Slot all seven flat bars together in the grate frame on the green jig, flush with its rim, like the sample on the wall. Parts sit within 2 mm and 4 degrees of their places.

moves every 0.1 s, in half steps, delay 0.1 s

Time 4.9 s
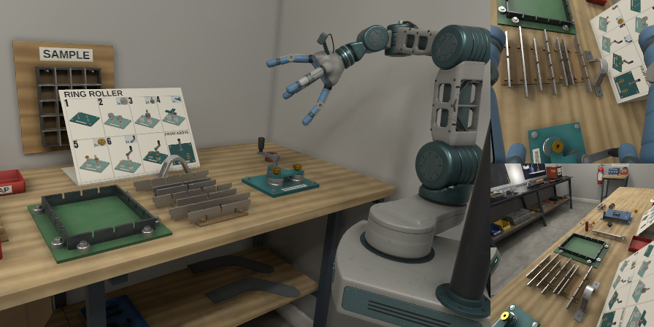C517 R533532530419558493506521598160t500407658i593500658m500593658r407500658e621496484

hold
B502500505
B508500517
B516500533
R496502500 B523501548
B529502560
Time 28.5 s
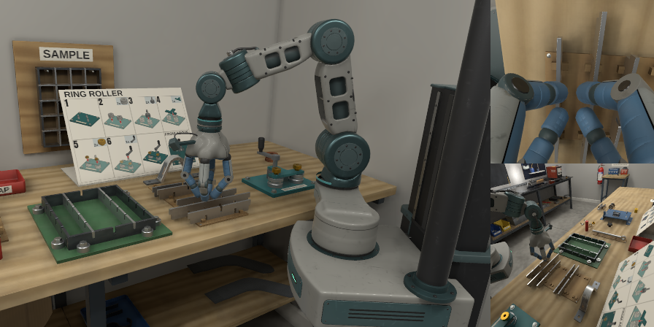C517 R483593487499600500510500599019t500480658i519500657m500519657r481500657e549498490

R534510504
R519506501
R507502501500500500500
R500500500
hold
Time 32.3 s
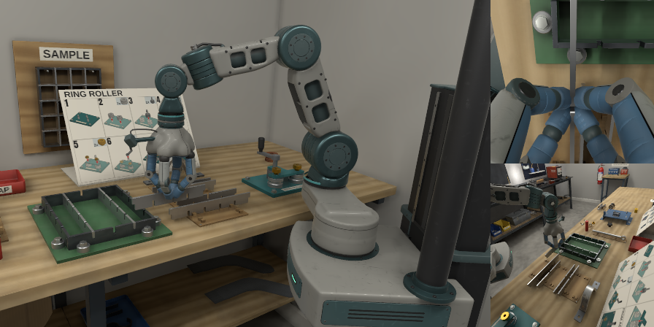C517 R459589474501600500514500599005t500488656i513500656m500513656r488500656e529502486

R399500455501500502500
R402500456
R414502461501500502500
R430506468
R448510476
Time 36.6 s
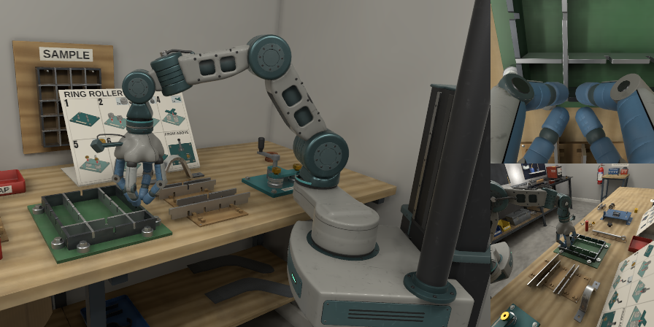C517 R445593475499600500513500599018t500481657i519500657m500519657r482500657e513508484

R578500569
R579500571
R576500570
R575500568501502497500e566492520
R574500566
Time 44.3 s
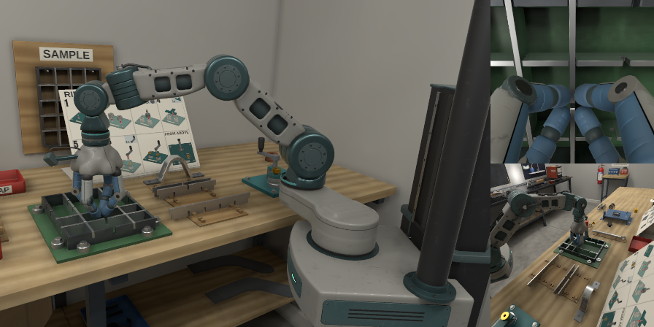C517 R420599469500600501514499599012t500485656i516500657m500516656r485500657e490520478

R531460542t500499500i501500500r499500500
R545476564t500498501i502500501m500501501r497500501
R555492577t500497501i502500501m500502501r497500501
R559500584
R560500586t500498501i502500500m500502501e556490542
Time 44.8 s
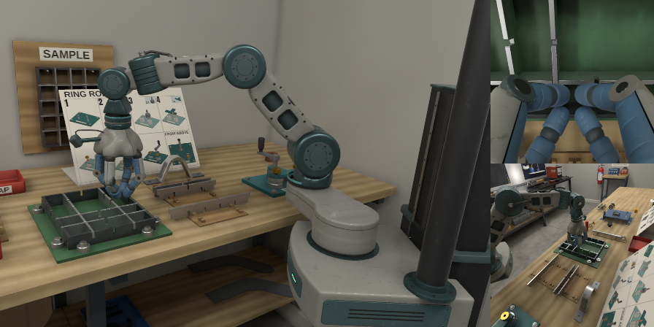C517 R431593483500600501514499599015t500483657i517500657m500517657r483500657e500514485

R560498586i501500500r499500500
R560498586
R559500584
R559500584499500498500
R559500584
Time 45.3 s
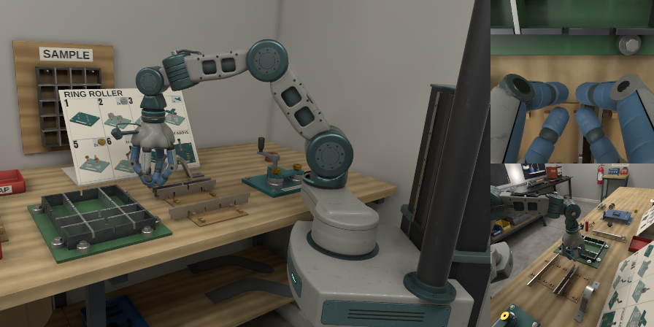C517 R446593506500600501514499599018t500481658i518500657m500518657r482500657e514510496

R557500581
R548502569
R539506558500500500500
R529508543
R522506531
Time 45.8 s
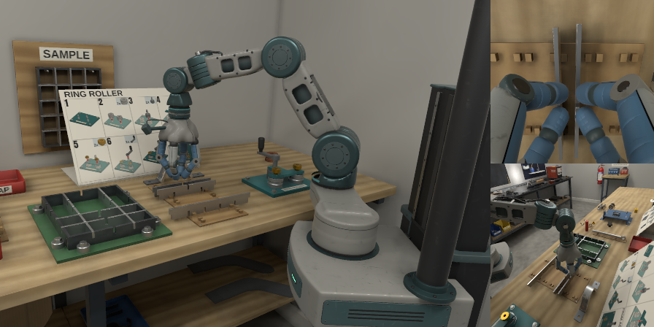C517 R459594525500600500514500599018t500481658i518500657m500518657r482500657e524508503

R512502516
hold
hold
hold
R498512501495500496500
R497522504492500493500
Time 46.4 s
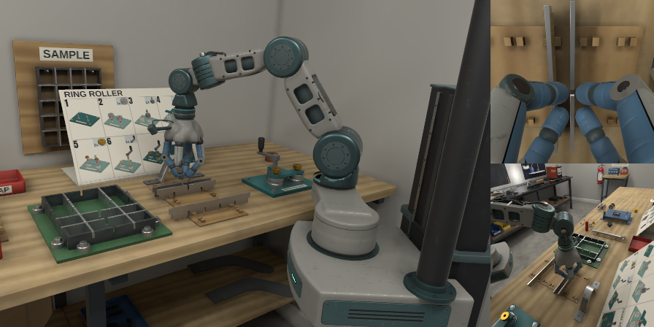C517 R461594528500600500514500599018t500481658i518500657m500518657r482500657e526508504

R497524504490500494500
R498518501493500495500e484520516
R500514500495500496500
R500512500
R498510501
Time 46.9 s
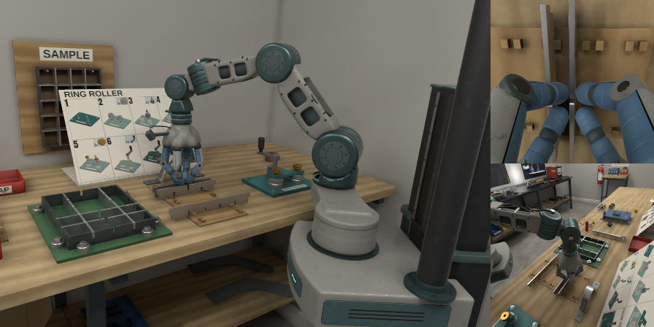C517 R461599528505600494514505599018t500481658i518500657m500518657r482500657e521512508

R498508501
R500506500
R500504500t500505500i495500500m500495500r504500500
hold
R500502500t500505500m500495500r505500500
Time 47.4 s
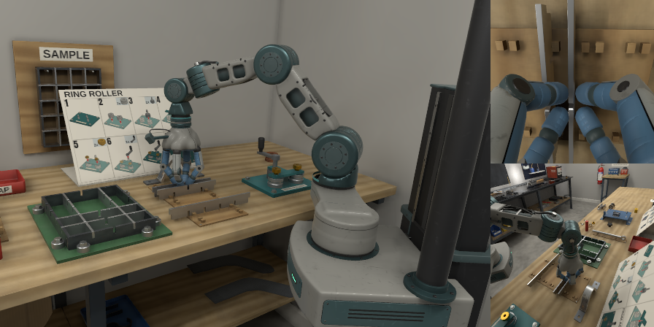C517 R460601528505600493514506599017t500482658i518500657m500518657r482500657e521513508

Rt500500499i499500500m500499500r505500500
Rt500509495i487500493m500487493r512500493
Rt500518489i474500483m500474483r524500484
R500498500t500524485i465500474m500465474r533500475
R502482499502500503500t500522486
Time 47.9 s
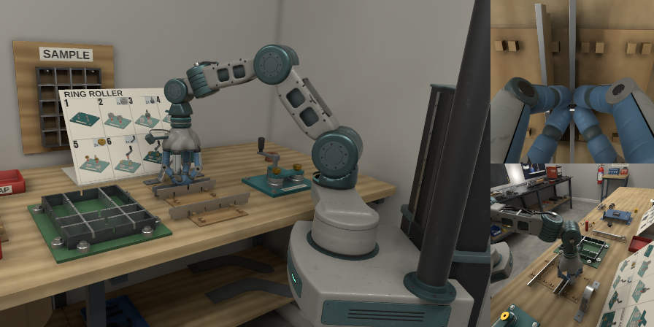C517 R460601528505600493514506599007t500487656i513500657m500513657r487500657e521513508

R499462498506500506500i467500476m500467476r531500477
R493442492508500507500m500468476
R480432484510500506500
R453452465507500505500
R426480445
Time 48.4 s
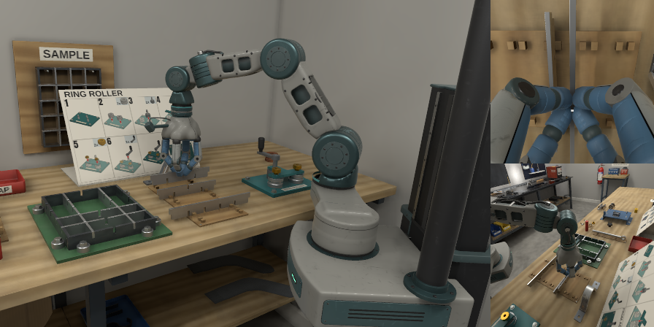C517 R459591527501600499514501599005t500488656i512500656m500512656r488500656e524509505

R412498437502500499500
R411500435e425528476
R413500434
R414500436
R413500434
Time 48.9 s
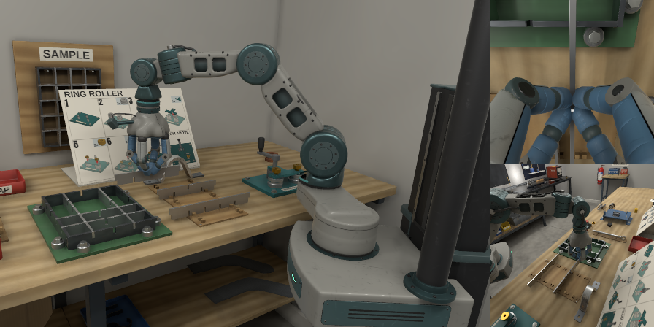C517 R437588511500600500514500599005t500488656i512500656m500512656r488500656e507514498

R414500436501500502500
R417500438
R422500443
R433504450
R446508461e448534469
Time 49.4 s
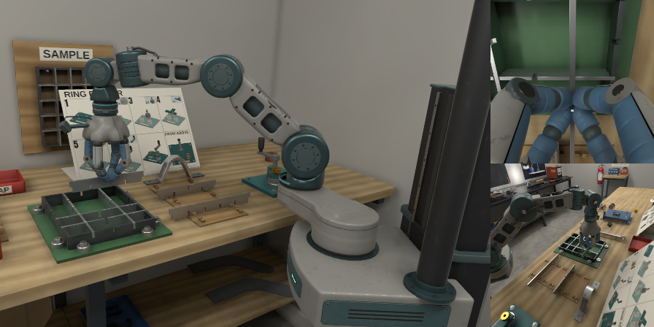C517 R415589495501600500514500599005t500488656i512500656m500512656r488500656e487521489

R465512474e465528478
R477514483e479518487
R491506491501500502500t500520487m501468476e490504494
hold
R500498500
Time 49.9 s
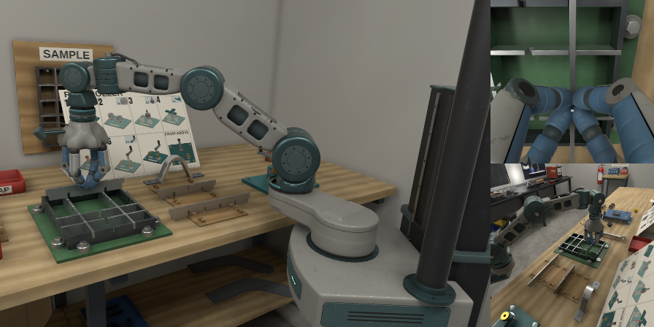C517 R406592488500600501514499599005t500488656i512500656m500512656r488500656e478527484

R500500500
hold
R500500500
R500504500
R500510500
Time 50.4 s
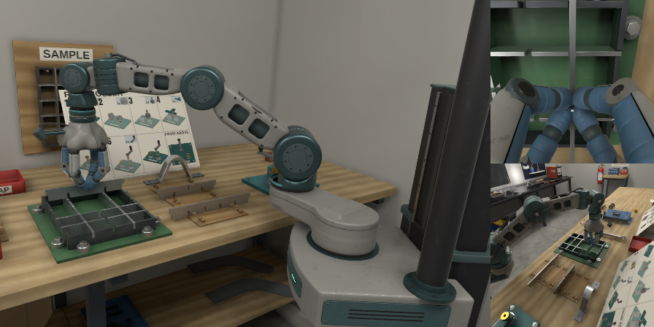C517 R406592488500600501514499599005t500488656i512500656m500512656r488500656e478527484

R500510500
R500510500
R500510500
R500510500
R502510499
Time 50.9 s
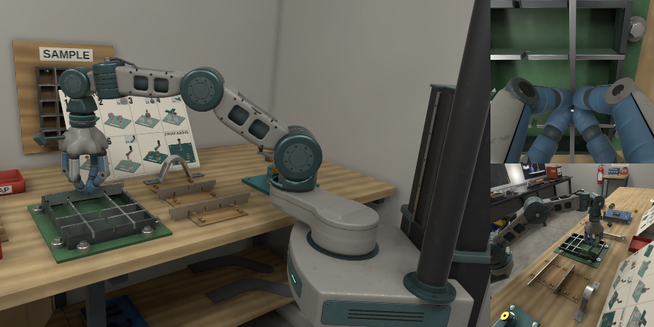C517 R406595488500600501514499599005t500488656i512500656m500512656r488500656e478528484

R502510499
R500508500
R500508500t500520488m501467476
R500510500m501467476
R500510500m501467476
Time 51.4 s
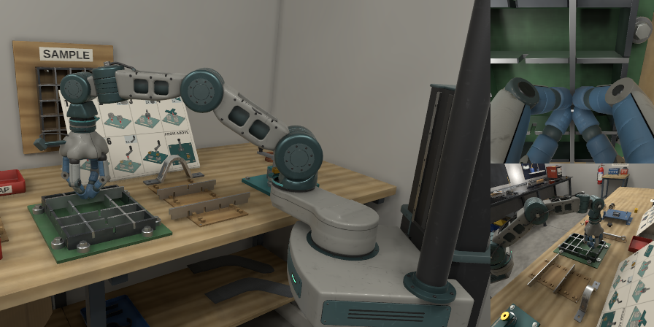C517 R406598488500600501514499599005t500488656i512500656m500512656r488500656e478529484

R500510500m501467476
R500510500m501467476
R501510502m501467476
R501508502m501467476
Rm501467476
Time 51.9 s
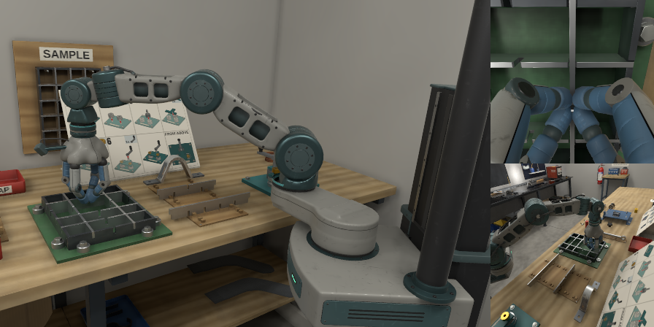C517 R406601488500600501514499599005t500488656i512500656m500512656r488500656e478530484

Rm501467476
Rm501467476
Rt500519489m501467476
Rt500515492i474500483m501474483r524500484
Rt500505497i491500495m500491495r509500495
R500502500t500499500i501500500m500501500r499500500
Rt500497500i503500500m500503500r497500500
R500498500t500497500i503500500m500503500r497500500
R500484500
R503468501
R520460512
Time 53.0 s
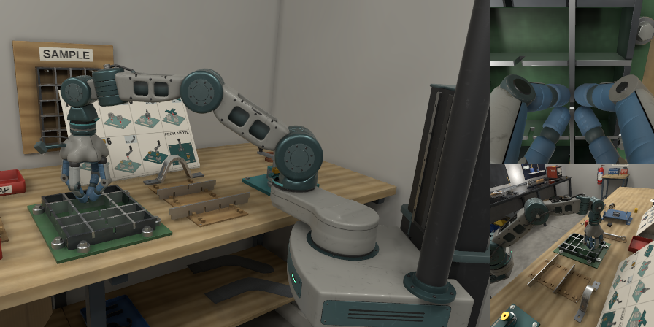C517 R406599488500600501514499599014t500484656i517500657m500516657r484500656e478529484

R540462523t500499500i501500500m500502500r499500500
R564474537t500498501i502500501r498500501e561468530
R579490547t500497501m500502501r497500501
R587498552i502500501m500502501
R588500551
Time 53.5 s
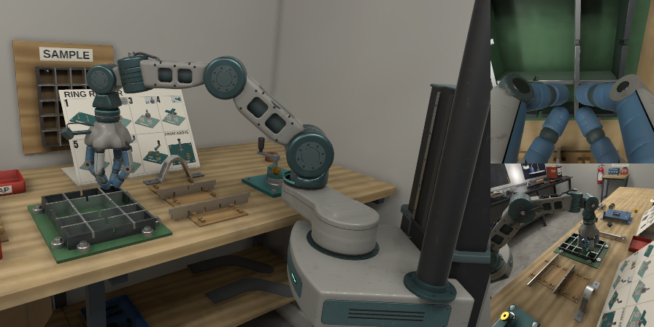C517 R421592497499600501514499599018t500482657i518500657m500518657r482500657e490521490

R587498550
R587498552i501500500
R587500552
R587500552e573484523
R586498551497500499500e573486523
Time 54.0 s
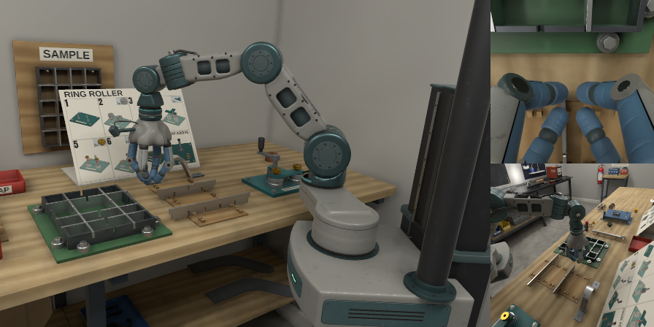C517 R444592511499600501514499599019t500481657i519500658m500519658r481500657e511512497

R582500548
R569504542499500498500
R558508534
R544508526
R530508517
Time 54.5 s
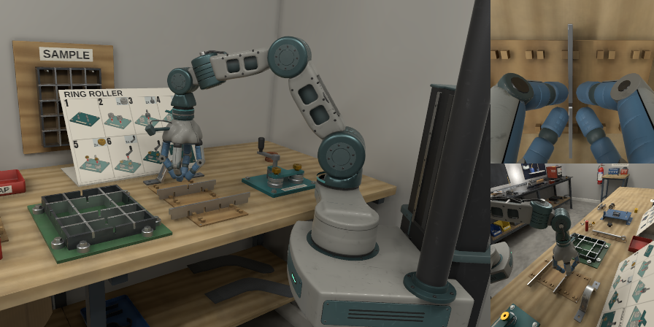C517 R462593522500600500514500599019t500481657i519500658m500519658r481500657e528508502

R515504510
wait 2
R500500500
hold
R500508500
R500522500
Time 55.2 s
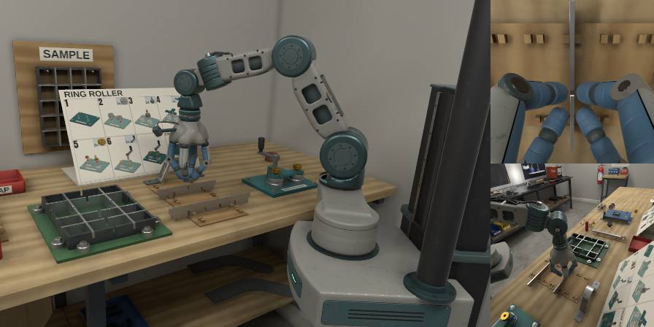C517 R465594524500600500514500599019t500481657i519500658m500519658r481500657e531507502

R500530500
R502528499
R502522499
R500516500
R500510500t500504500i495500500m500495500r505500500
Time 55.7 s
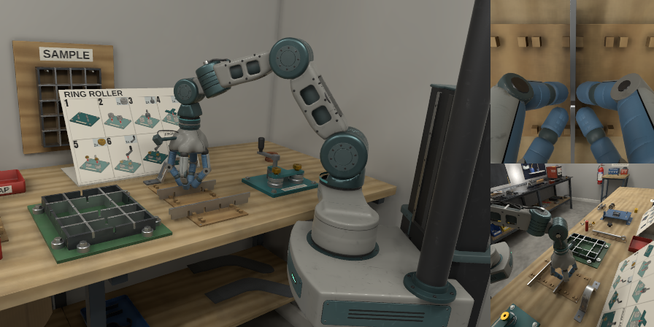C517 R465600524500600500514500599019t500481657i519500658m500519658r481500657e529509503

hold
Rt500504500i495500500m500495500
Rt500505500i494500500m500494500r505500500
Rt500501500i498500499m500498499r501500499
Rt500508495i485500492m500485492r514500492
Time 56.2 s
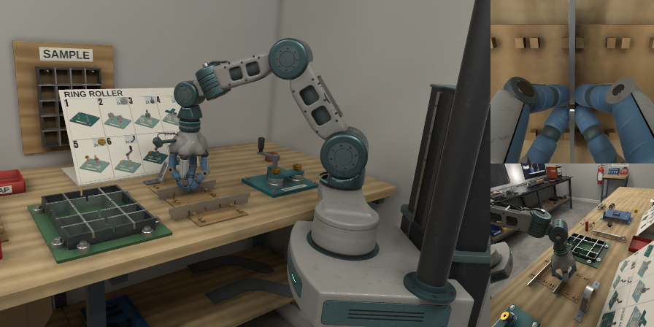C517 R465602524500600500514500599011t500485658i515500659m500515659r485500658e529509503

Rt500517489i473500481m500473481r527500482
Rt500523485i465500474m500465474r535500475
R499490498t500521486i467500475m500467475r533500476
R499474498t500520487i468500476
R495452496
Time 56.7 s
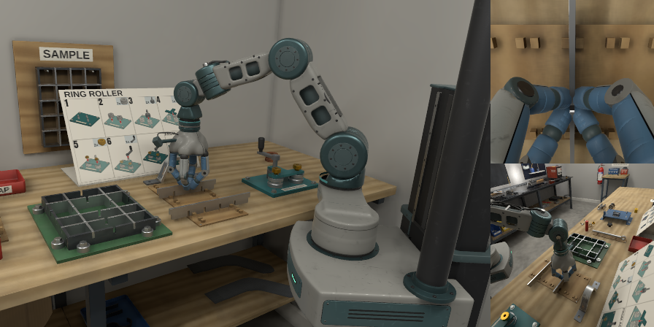C517 R465601524500600500514500599005t500488655i512500656m500512656r488500656e529509503

R488432491m500468476
R468440472
R439468449
R421492432
R415500426e430522477
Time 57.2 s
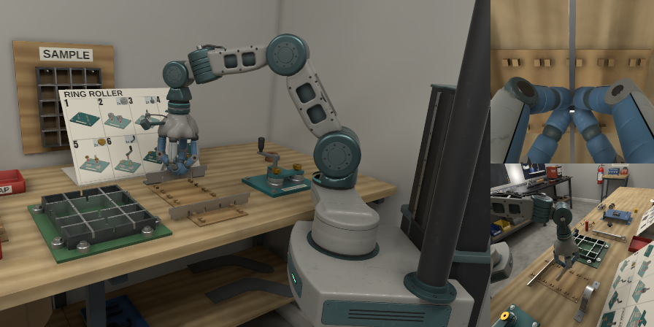C517 R459589518500600500514500599005t500488655i512500656m500512656r488500656e526507500

R416500428e432528476
R419500429
R417500430
R417500430501500502500
R420500430
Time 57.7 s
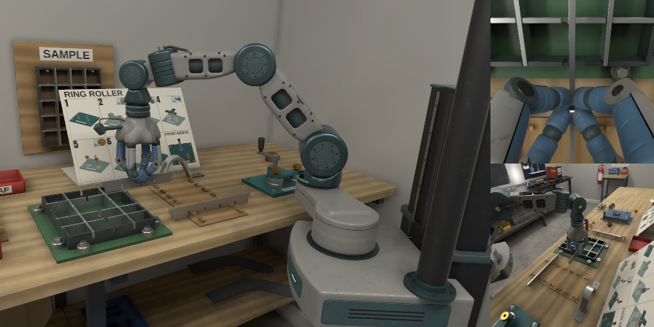C517 R434589497501600500514500599005t500488655i512500656m500512656r488500656e507513493

R422498431
R429502439
R442506450
R459510463
R473512476
